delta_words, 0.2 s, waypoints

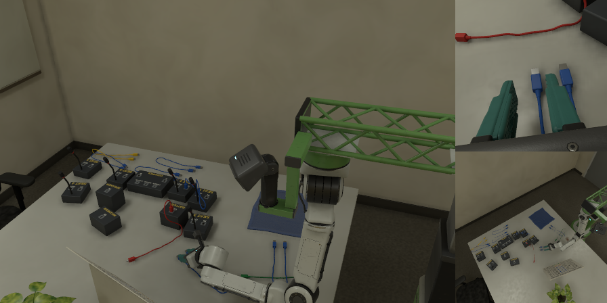R -205 1255 1294, -58 53 61, 73 1 69, 34. Base. Camera 1314, -2 51 86, 100 3 0

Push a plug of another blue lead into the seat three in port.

R left 13 down 24 away 20 cw 1 B500500500
